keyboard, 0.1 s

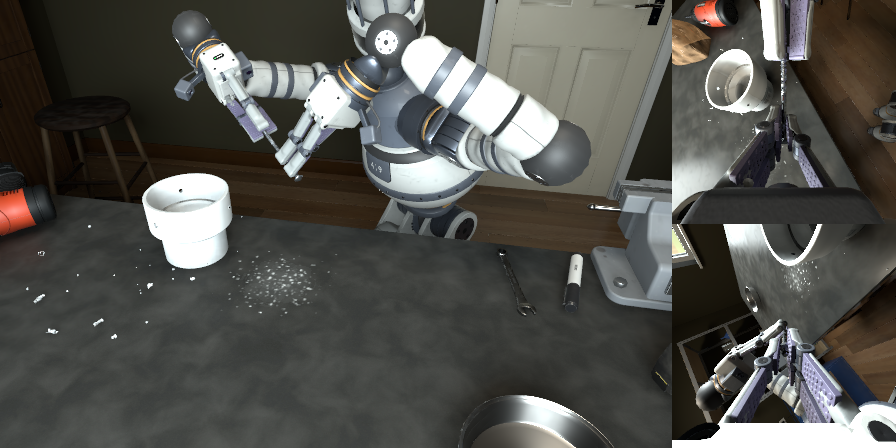R -125 284 742, 56 50 -66, -4 81 58, 8. L -68 320 683, -61 79 8, 56 36 74, 5. Camera 460, 0 54 84, 100 0 0

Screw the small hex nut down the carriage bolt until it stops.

R> s1 i7 e7 l9 x8 L> x5
